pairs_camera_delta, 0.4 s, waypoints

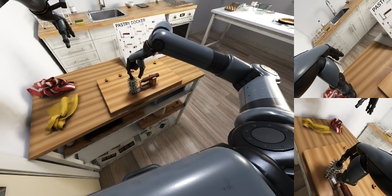R -58 -121 547, -7 74 67, -91 -33 26, 16, tips 17 24 124, 26 70 126, 6 44 75, -13 40 66. L -386 -290 533, 0 61 79, 31 75 -58, 96, tips 17 13 122, 29 -106 123, 6 -107 125, -18 -107 121. Camera 522, 0 -61 -79

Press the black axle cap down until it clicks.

R: position x=-20 y=-3 z=+4 rotation rx=-0.2 ry=+0.3 rz=-0.3 grip=-1 thumb thumb_x=+0 thumb_y=+0 thumb_z=+0 index index_x=+0 index_y=-1 index_z=-1 middle middle_x=+0 middle_y=+0 middle_z=-1 ring ring_x=+0 ring_y=+0 ring_z=+0 | L: position x=-1 y=+0 z=+0
